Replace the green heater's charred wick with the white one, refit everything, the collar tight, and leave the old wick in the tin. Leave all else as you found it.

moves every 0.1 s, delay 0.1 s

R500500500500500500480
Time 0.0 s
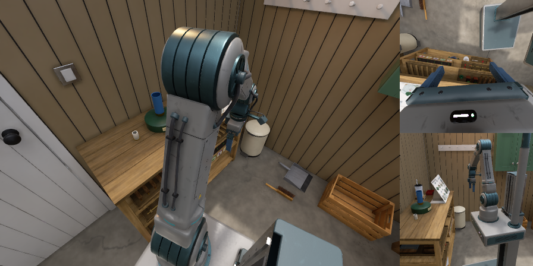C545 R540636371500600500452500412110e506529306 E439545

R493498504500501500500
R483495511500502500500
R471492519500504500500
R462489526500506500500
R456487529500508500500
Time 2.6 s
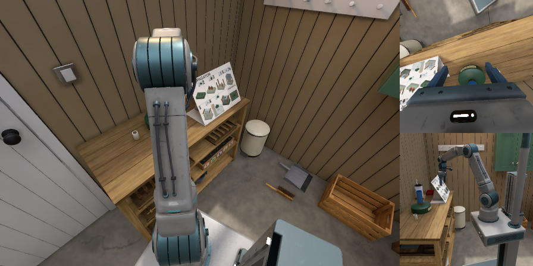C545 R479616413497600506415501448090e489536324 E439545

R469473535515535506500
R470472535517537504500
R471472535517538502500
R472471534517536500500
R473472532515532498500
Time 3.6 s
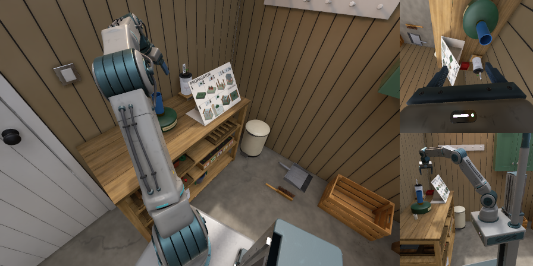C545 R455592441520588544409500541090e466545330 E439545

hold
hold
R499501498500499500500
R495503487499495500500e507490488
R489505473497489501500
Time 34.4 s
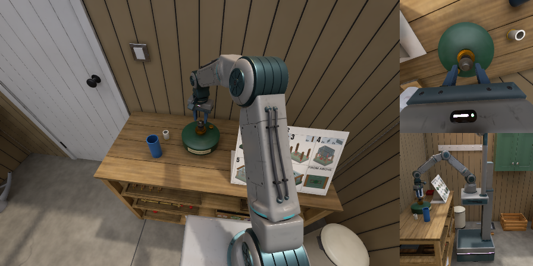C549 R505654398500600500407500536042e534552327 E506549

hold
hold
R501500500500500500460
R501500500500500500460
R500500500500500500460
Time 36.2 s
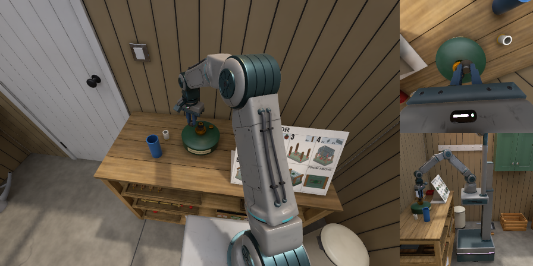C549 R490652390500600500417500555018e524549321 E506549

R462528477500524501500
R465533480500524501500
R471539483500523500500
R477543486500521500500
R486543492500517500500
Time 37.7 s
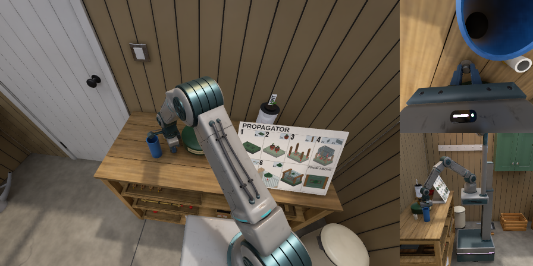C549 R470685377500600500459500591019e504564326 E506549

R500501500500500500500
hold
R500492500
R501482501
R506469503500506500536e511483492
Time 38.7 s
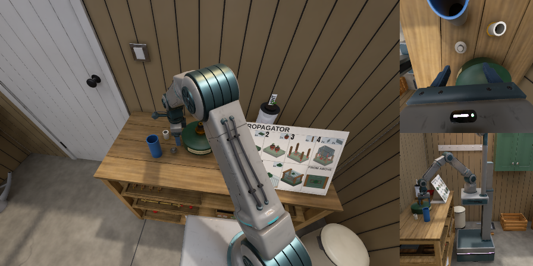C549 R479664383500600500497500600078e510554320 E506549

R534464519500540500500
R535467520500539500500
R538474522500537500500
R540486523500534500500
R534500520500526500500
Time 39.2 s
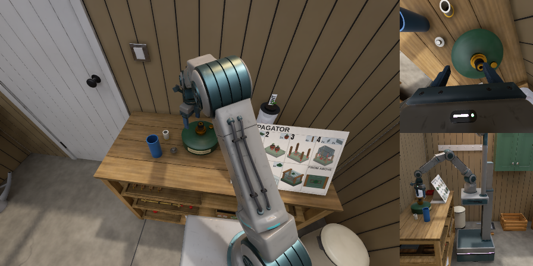C549 R497648394500600500562500579078e515549317 E506549

R522512513500516500500
R510514505500508500500
R503508501
hold
R500500500
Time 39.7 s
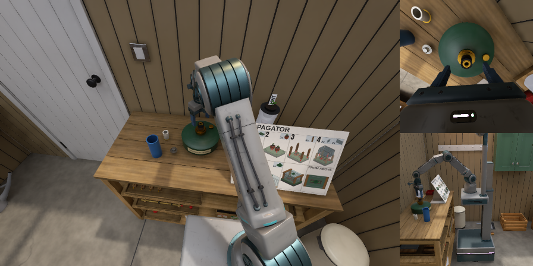C549 R505652398500600500577500564078e516552321 E506549

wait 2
R500510500
R500520500
R500528500
R500529501
R500528500
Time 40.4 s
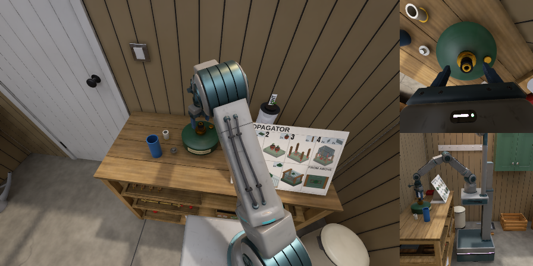C549 R505660398500600500577500564078e515556325 E506549

R500525500
R500519500
R501514500
R500507500
hold
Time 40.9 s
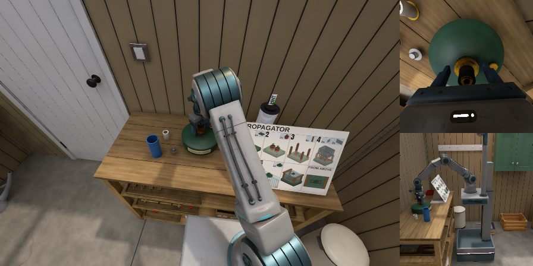C549 R505670398500600500577500564078e514560328 E506549

hold
R500500500500500500460
R501500500500500500460
R501500500500500500460
R500500500500500500490
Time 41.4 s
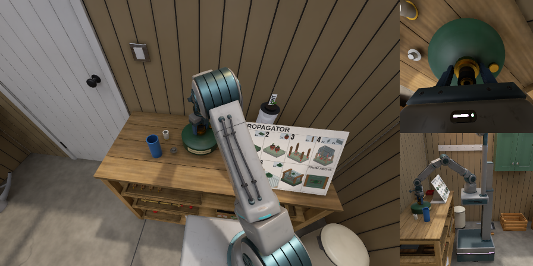C549 R505671398500600500577500564056e514560328 E506549

R500500500500500500490
R500500500500500500490
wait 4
R500500500500477500500
R500500500500454500500e518496505
R501500500500441500500
R501500500500440499500
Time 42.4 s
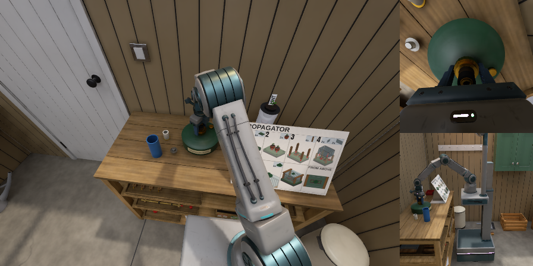C549 R505671398500600500546500589056e519559329 E506549

R501500500500440499500
R501501500500441499500
R501501500500441499500
R501501501500441499500
R501501501500441499500e522504507
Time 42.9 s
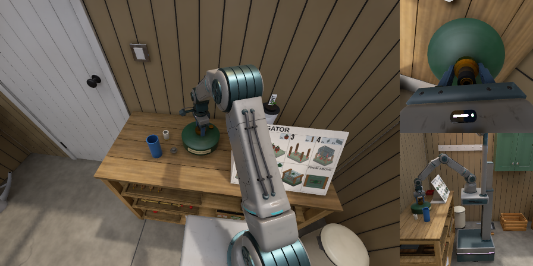C549 R505671398500600500445500584056e529559332 E506549

R501501501499441499500
R500501501499441499500
R500501501499441499500
R500502501500440499500
R500502501500440499500
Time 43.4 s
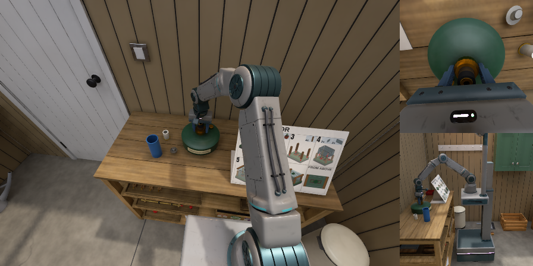C549 R505671398500600500400500505056e537560334 E506549

R500502501500441499500
R500502501500441499500
R500502501500441499500
R499502501500441499500
R499502501500441499500e518512507
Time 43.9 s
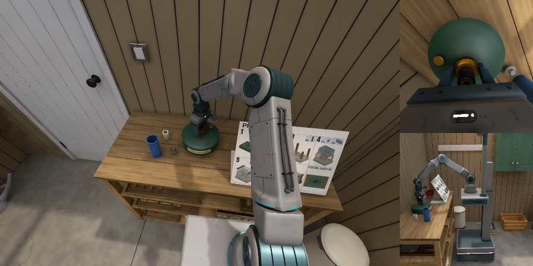C549 R505670398499600500446500416056e547563337 E506549

R499503501500441499500
R499503500500440500500
R499503500500440500500
R499503500500441500500
R499503499500445500500
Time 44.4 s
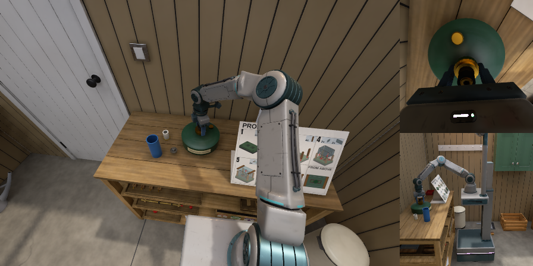C549 R505670398500600500546500411056e556569340 E506549

R499503499500464500500
R499503499500485500500
hold
hold
R499503499500500500514
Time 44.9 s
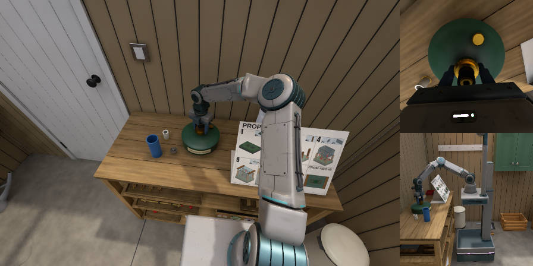C549 R505670399500600500585500447056e559572341 E506549

hold
hold
R500500499500501500500
R500500499500505500500
R500500500500524500500e496497500
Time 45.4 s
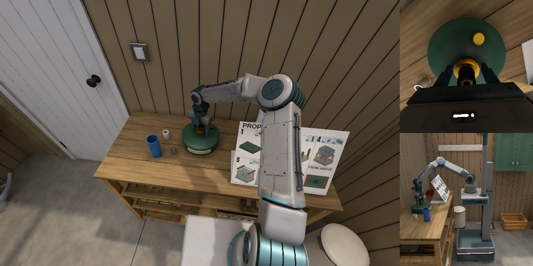C549 R505671398500600500585500447070e559572341 E506549

R500500500500544500500
R500500500500556500500
R500500500500559500500
R500499500500560500500
R501499500500560500500
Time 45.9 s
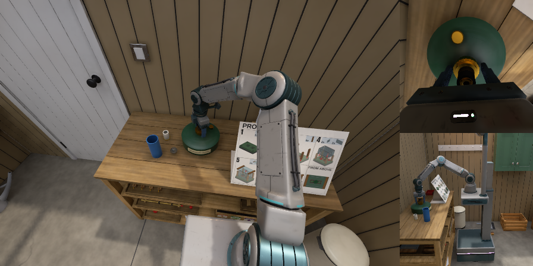C549 R505671398500600500518500402070e552567339 E506549

R500499500501559500500
R500499500501559500500e485492495
R500499500500559500500
R501500500500559501500
R499500500500559501500
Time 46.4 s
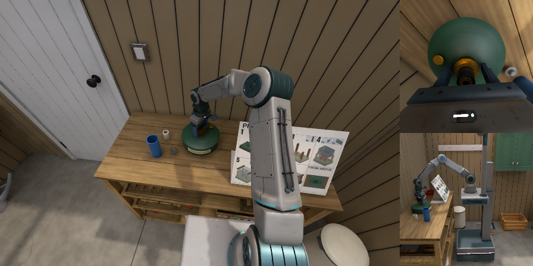C549 R505671398500600500431500428070e545563337 E506549

R499500499500559500500
R500499500500559500500
R500499501501559500500
R500499500501559500500
R500500500500559500500
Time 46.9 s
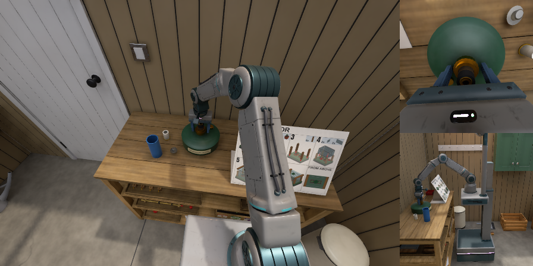C549 R505671398500600500403500524070e535560334 E506549

R500500500500559501500
R500499500500559501500
R500499500501559500500e484499495
R500499500500559500500
R501500500500559500500
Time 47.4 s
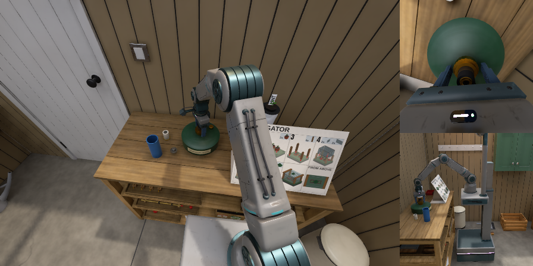C549 R505671398500600500482500598070e524559331 E506549

R500500500500559500500
R499500499501559500500
R500500500501555500500
R501499500501536500500
R500500500500515500500
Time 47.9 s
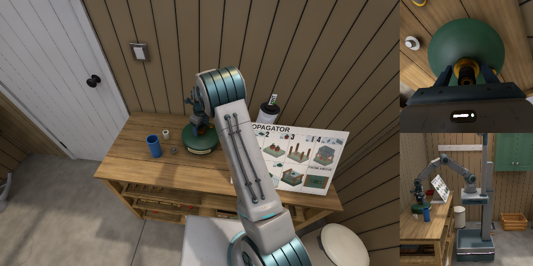C549 R505671398500600500568500573070e516560328 E506549

hold
R500500500500499500460
R500500500500499500460
R501500500500500500460
R500500500500500500490
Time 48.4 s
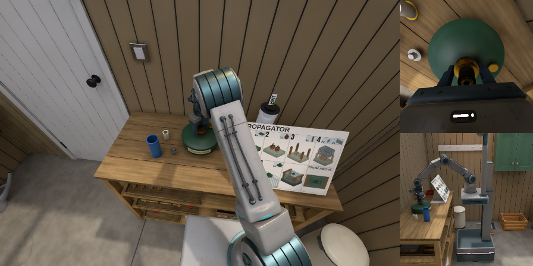C549 R505671398500600500577500564057e515560328 E506549

R500500500500496500490
R500500500500476500490
R501500500499455500500
R501500500499444500500
R501500500499441500500
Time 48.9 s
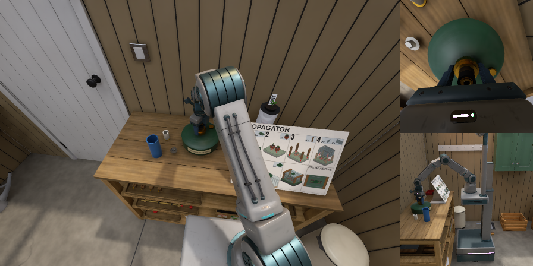C549 R505671398500600500553500585058e517559329 E506549

R501501500500441500500
R501501500499441500500
R501501500499441499500e522501507
R501501501499441499500
R501501501499441499500
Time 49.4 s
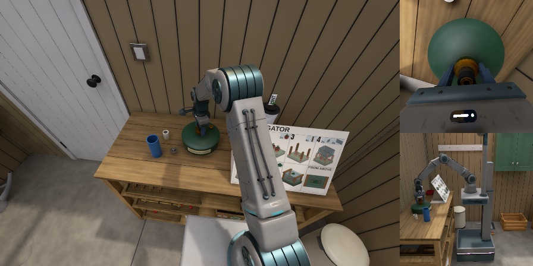C549 R505671398500600501445500584058e530559332 E506549

R501501501499441499500
R501501501500440499500
R501501501500440499500
R500501502500441499500
R500502502499441499500
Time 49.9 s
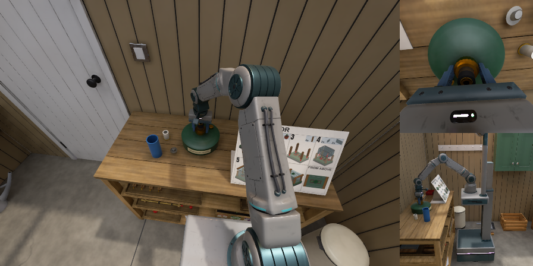C549 R505670398500600500400500504058e537560334 E506549

R500502502500441499500e520509508
R500502502500441500500
R500502501500441500500
R499502501500440500500
R499502501500440500500
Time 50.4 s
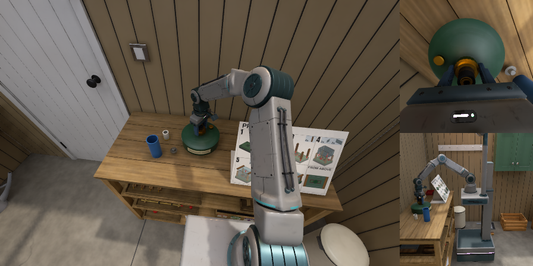C549 R505670398500600500446500416058e547564337 E506549

R499502501500441500500
R499503500500441500500
R499503500500440500500e518514506
R499503500500440500500
R499503499499445500500
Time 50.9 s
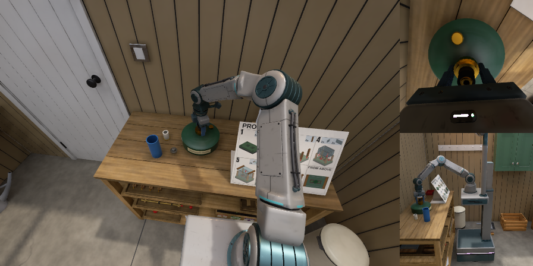C549 R505670399500600500555500417058e557570340 E506549

R499503499499464500500
hold
hold
hold
R499503499500500500513
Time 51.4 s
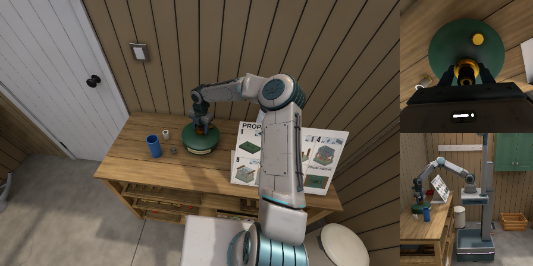C549 R505670399500600501585501447058e560572341 E506549

hold
hold
hold
R501500500499513500500
R500500500500535500500
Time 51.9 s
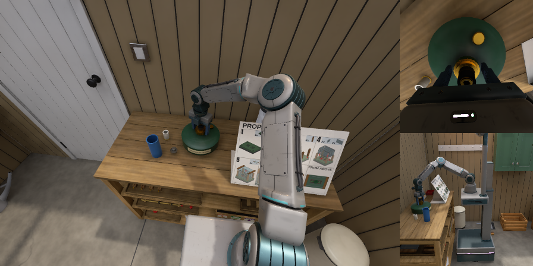C549 R505671398500600501585501447071e559572341 E506549

R500499500500552500500e488490496
R500499499500558500500
R501500500500559500500
R500500500500559500500
R499499500500560500500
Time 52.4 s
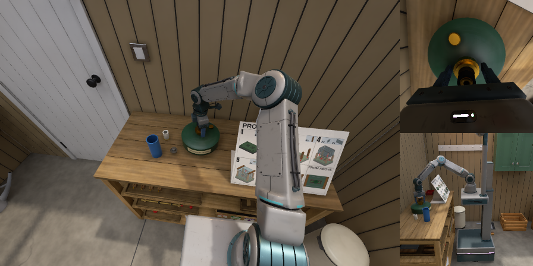C549 R505671398500600500518500402071e553567339 E506549

R500499500500560500500
R500499500501559500500e484492495
R500500500501559500500
R500500500500559500500
R500499500500559501500
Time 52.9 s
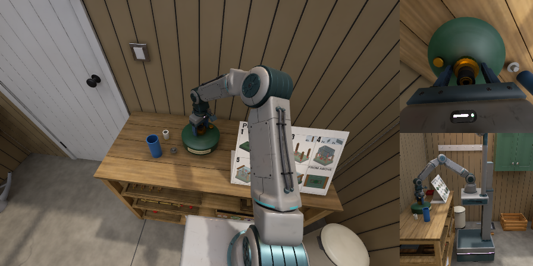C549 R505671398500600500417500444071e542562336 E506549

R500499500500559501500
R501499500501559500500
R500500500500559500500
R500500500500559500500
R500499500500559500500
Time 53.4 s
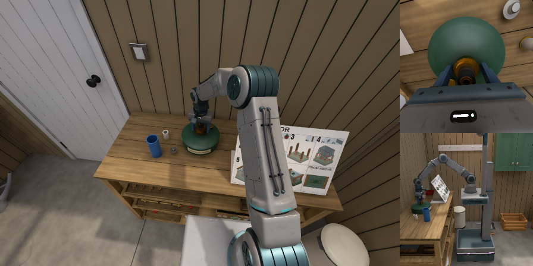C549 R505670398500600500410500544071e532559333 E506549

R500499500501559500500
R500499500501559500500e484498495
R500500500500559501500
R500500500500559501500
R500500500500559500500
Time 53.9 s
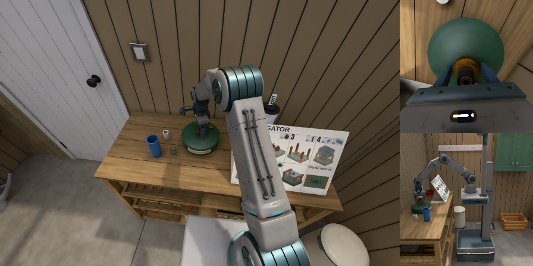C549 R505670398500600500493500600071e523559330 E506549

R499500500501546500500
R500500500501524500500
R501500500500507500500
hold
R500500500500500500460
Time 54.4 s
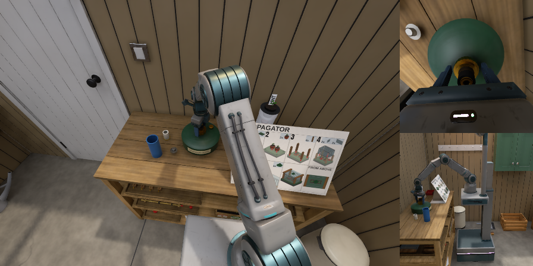C549 R505670398500600500545500590071e519559329 E506549

R500500500500500500460
R500499500500500500460
R501499500500499500490
R501500500500487500490
R501500500500465500490
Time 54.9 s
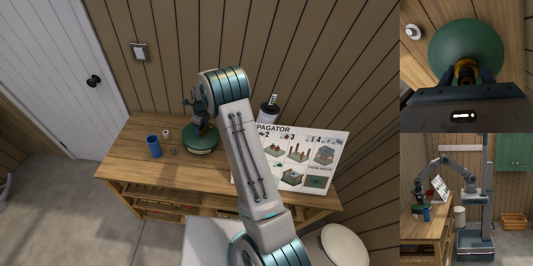C549 R505670398500600500543500590058e519559329 E506549

R501500500500448500500
R501500500500442499500
R501500500500441499500
R501500501500440499500
R501500501499440500500e523502507
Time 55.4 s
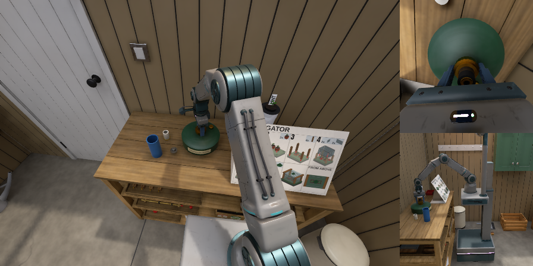C549 R505670398500600500464500593058e526559331 E506549

R501500501499441500500
R501501501499441499500
R500501501500441499500
R500501501500440499500
R500501501500440499500
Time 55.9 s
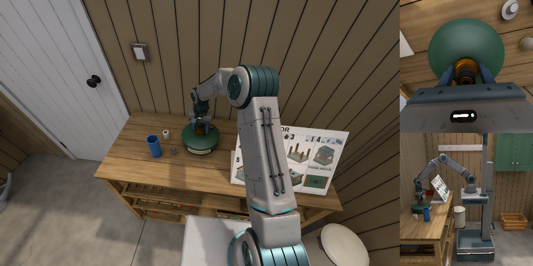C549 R505670398500600500400500505058e538560334 E506549

R500501501500440499500e520508507
R500501501500441499500
R500501501500441499500
R500502501500441499500
R499502501500440499500
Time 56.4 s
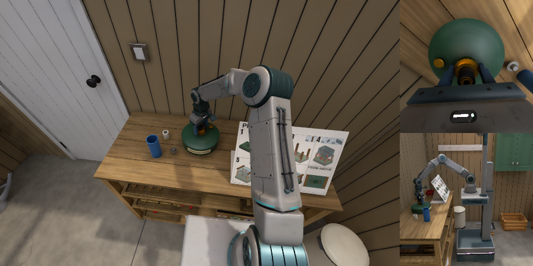C549 R505670398500600500437500422058e546563337 E506549

R499502501500440500500
R499502500500440500500
R499502500500441500500e519513506
R499502500500441500500
R499502499500440500500
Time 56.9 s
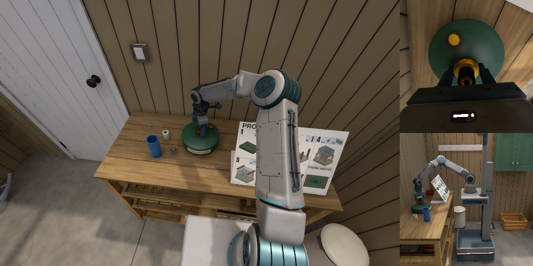C549 R505670398500600500536500407058e555568339 E506549

R499503499499453500500
R499503499499475500500
hold
hold
hold
